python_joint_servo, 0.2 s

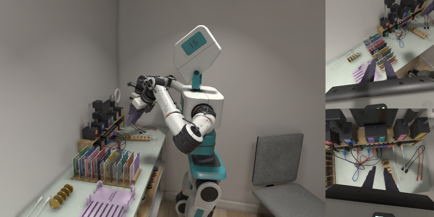R joints 104 63 -93 115 82 -91 75, 479 -314 247, 30 -13 -94, -39 -92 0, 30. L joints 96 72 -58 130 101 -86 27, 408 213 370, 47 -33 -82, -57 -82 0, 30. Torso joints 393. Base. Camera 255 1263 767, 0 -96 -29, -100 -1 5
right.servo_j([1.819, 1.092, -1.619, 2.010, 1.424, -1.593, 1.307])
right.gripper.move(0.030)
left.servo_j([1.676, 1.255, -1.012, 2.273, 1.759, -1.494, 0.475])
left.gripper.move(0.030)
torso.move(0.393)
base.move(0.000, 0.000, 0.000)

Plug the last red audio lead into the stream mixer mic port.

right.servo_j([1.808, 1.109, -1.619, 1.974, 1.457, -1.635, 1.399])
